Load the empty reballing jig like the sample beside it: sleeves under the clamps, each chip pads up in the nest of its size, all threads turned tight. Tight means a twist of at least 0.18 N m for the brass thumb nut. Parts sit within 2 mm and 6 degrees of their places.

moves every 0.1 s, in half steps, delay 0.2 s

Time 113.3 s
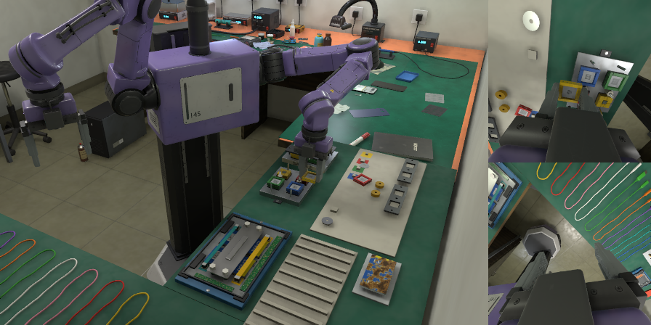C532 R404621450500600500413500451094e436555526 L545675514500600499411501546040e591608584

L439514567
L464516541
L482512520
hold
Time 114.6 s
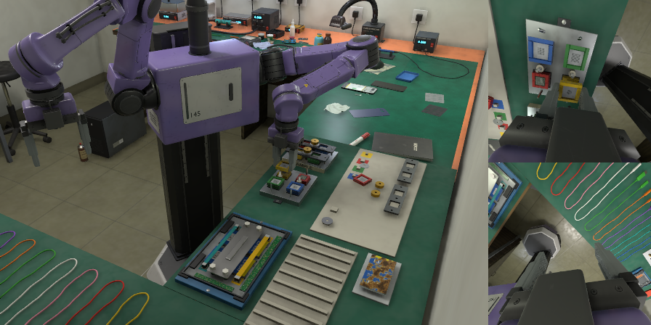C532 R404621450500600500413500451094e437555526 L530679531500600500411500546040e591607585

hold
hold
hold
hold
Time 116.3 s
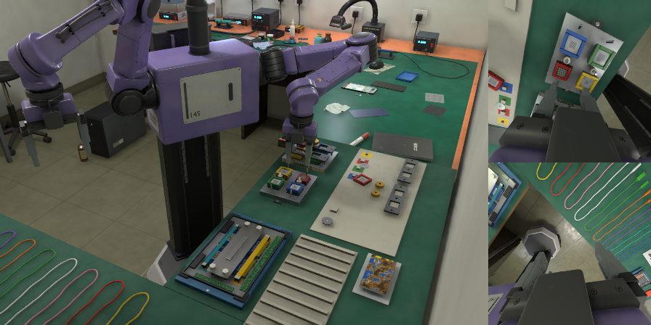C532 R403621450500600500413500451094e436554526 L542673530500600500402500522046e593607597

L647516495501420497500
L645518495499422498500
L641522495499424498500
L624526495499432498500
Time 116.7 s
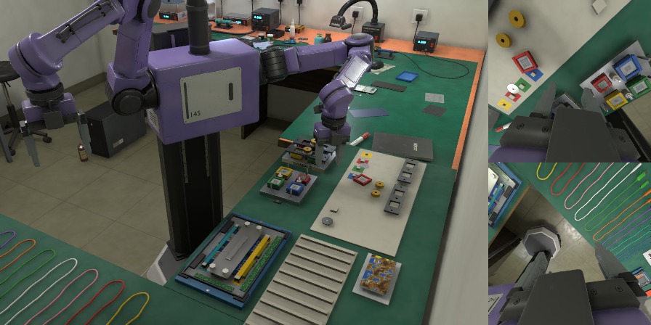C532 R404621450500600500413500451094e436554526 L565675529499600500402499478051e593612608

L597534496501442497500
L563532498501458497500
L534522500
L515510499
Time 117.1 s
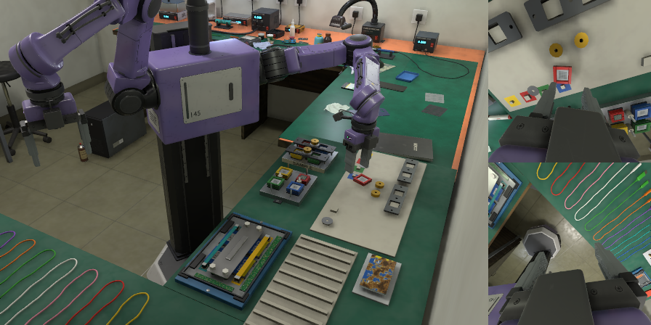C532 R404620450500600500413500451094e437554526 L586678528499600500418500443051e593614611

hold
hold
hold
L500516500
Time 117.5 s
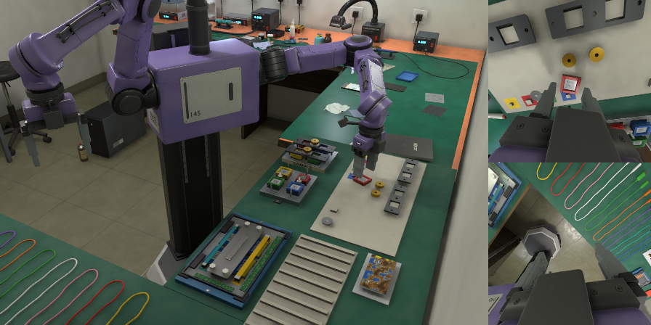C532 R404620450500600500413500451094e437554526 L590681528500600501424501435051e593614611

L497532499498498501500
L498540501
L498536501
L500524500500500500500
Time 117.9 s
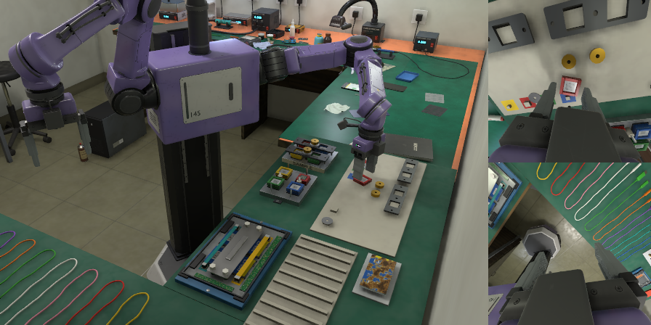C532 R404621450500600500413500451094e437554526 L590684528500600500425500434051e593614610

L500514500
L500508500
hold
hold
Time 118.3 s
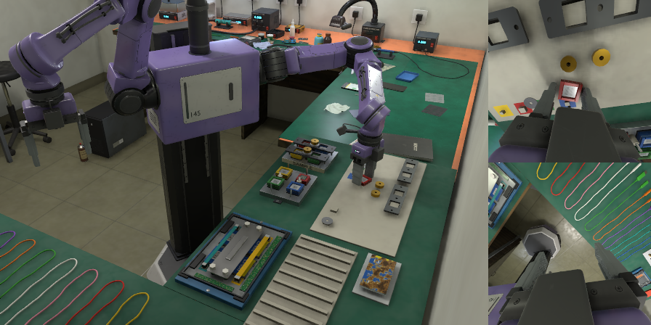C532 R404620450500600500413500451094e437554526 L590688528500600500425500434051e594615610

L500500500500500500485
hold
hold
hold
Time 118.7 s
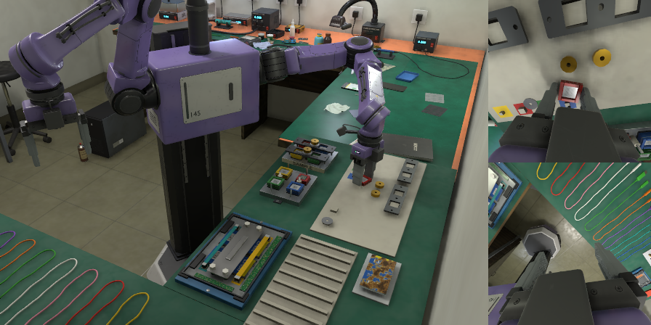C532 R404621450500600500413500451094e437554526 L590688528500600500425500434039e594615610

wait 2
L489478500500510500500e500504504
L476458498500524500500
L447444494500548500500
L416444493500568500500
L392456491500582500500
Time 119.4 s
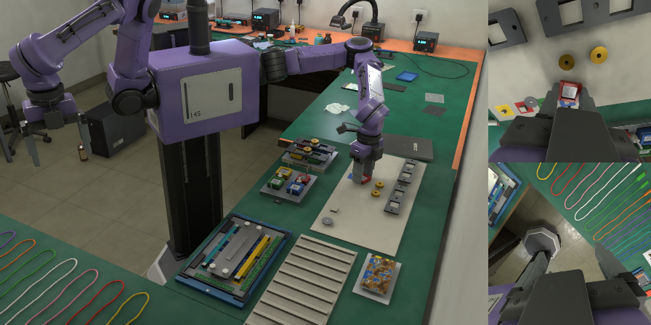C532 R404621450500600500413500451094e437555526 L589686528500600500422500437040e594615610

L379468489500588500500
L372476489503592501500
L372482489501592502500e501482444
L374484489501588502500e497480435
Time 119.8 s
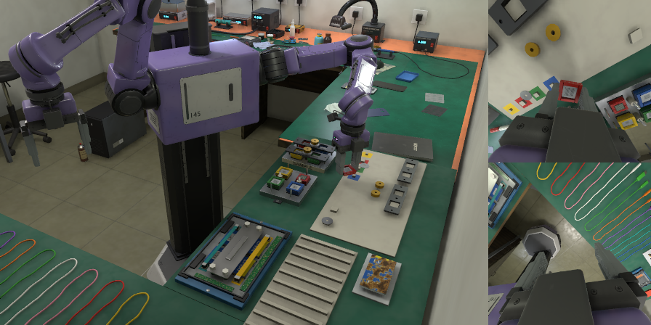C532 R404620450500600500413500451094e436555526 L574678526501600500404500473040e594613607

L381488490501582502500e497486433
L399494492500570500500
L421498495500556500500
L450502497501536502500
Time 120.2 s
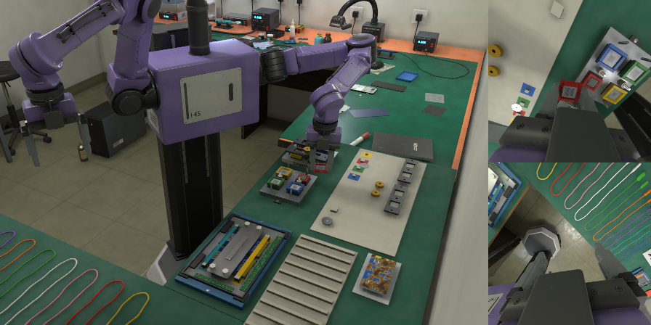C532 R404621450500600500413500451094e437555526 L554676525500600500402500521040e593609598

hold
L491500499
hold
hold
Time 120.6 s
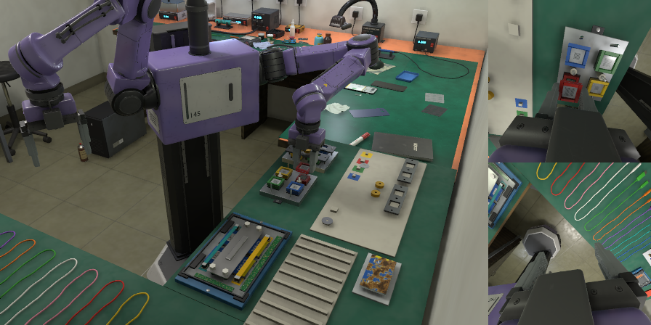C532 R403621450500600500413500451094e437555526 L544675524500600501411500545040e593608591

L500516500
L500530500
L501542502
L501540502
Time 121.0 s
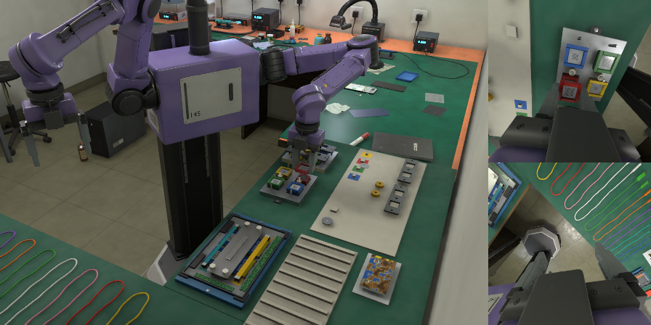C532 R404621450500600500413500451094e437555526 L543676524500600501411499546040e593608590

L500532500
L500522500
L500512500
hold
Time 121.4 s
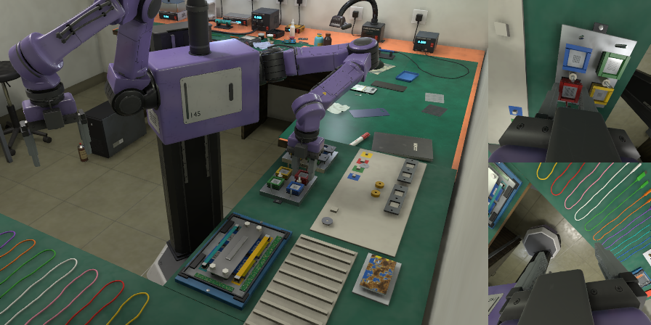C532 R404621450500600500413500451094e437555526 L544683524500600501411499546040e593610589

hold
hold
L500500500500500500510
L500500500500500500506
hold
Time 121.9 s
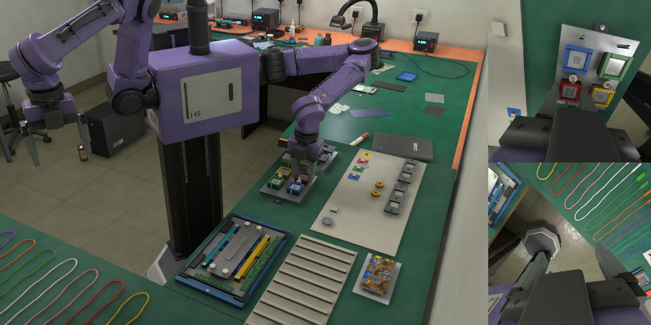C532 R404621450500600500413500451094e437555526 L544684524500600501411499546040e593611589

hold
L500496500
L502476499
L509454497e500488513
L540446487e503494525
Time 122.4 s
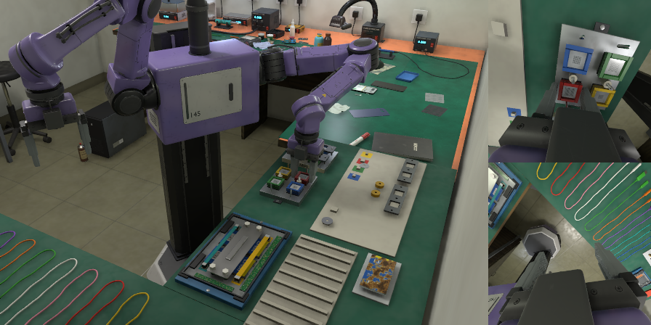C532 R404621450500600500413500451094e437555526 L544683524500600501411499546046e593611589

L574454475500500500505
L606474465
L621490459
L627502457
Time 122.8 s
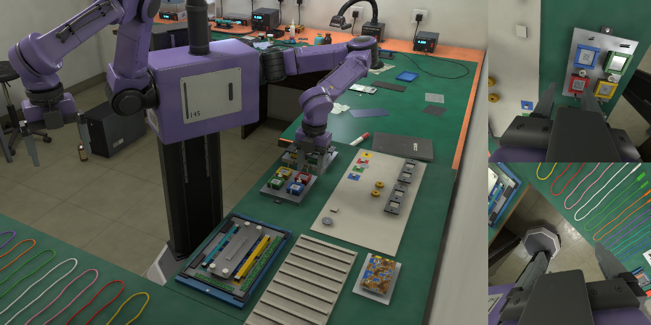C532 R403621450500600500413500451094e437554526 L550676522500600500411499546051e593609592

L629508457
L630510459
L630510459e501516485
L630510459
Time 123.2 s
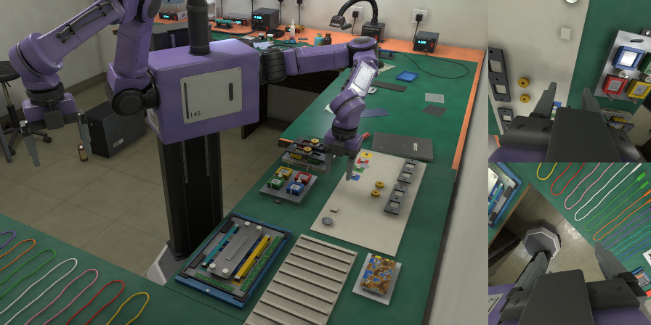C532 R404621450500600500413500451094e437554526 L570676515499600501411499546051e593611595

L629512457
L627512457
L618514461
L601514467
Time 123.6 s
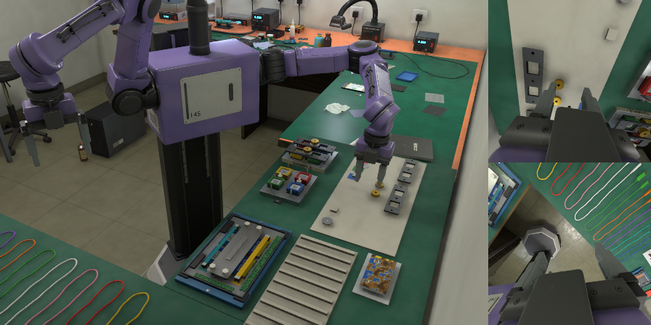C532 R404620450500600500413500451094e436555526 L591677508499600501411499546051e593613592

L576514474
L547512483
hold
hold
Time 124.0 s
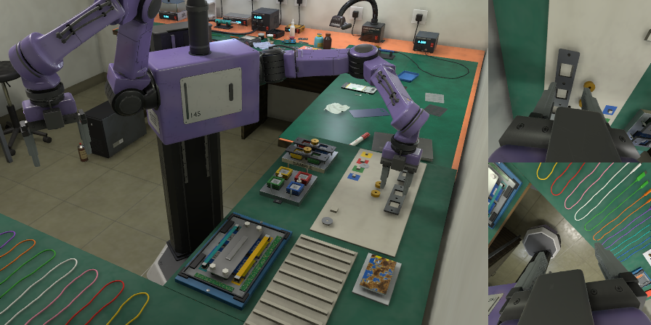C532 R404621450500600500413500451094e437555526 L606679503499600501411499546051e593614585

L502500499
hold
hold
L499516498
L499530498e501518497
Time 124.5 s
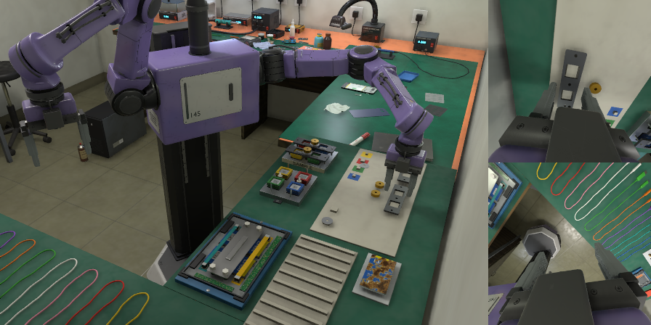C532 R404620450500600500413500451094e436555526 L608680502500600501411500546051e592614584

L499540498
L499536498
L500524500
L500514500
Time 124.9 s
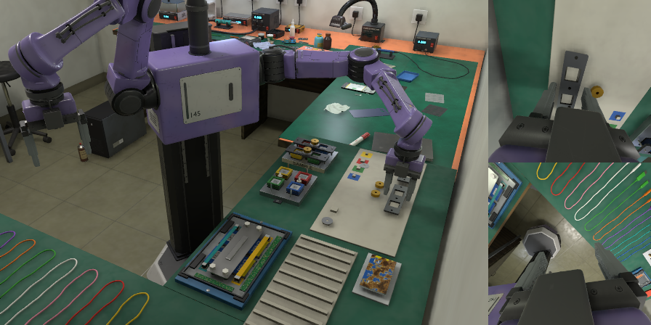C532 R404620450500600500413500451094e437554526 L608684502500600501411500546051e592616583

L500506500
hold
hold
L500500500500500500482
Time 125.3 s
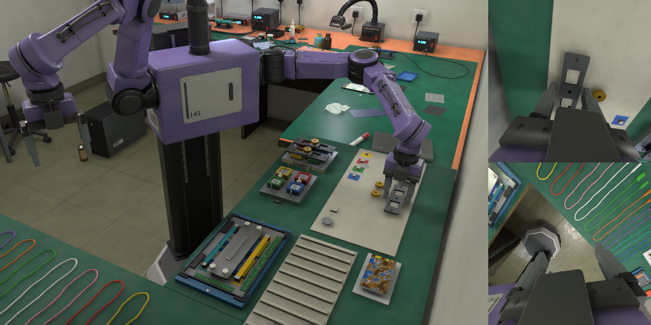C532 R404621450500600500413500451094e437554526 L608687502500600501411500546051e592618583

hold
hold
hold
hold
